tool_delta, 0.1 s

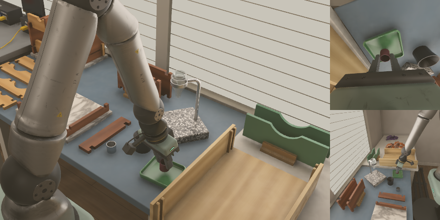R 26 771 826, 21 96 19, -69 0 72, 29. Camera 1583, 2 58 81, 100 -4 0

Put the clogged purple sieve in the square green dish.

R504500511500500500490
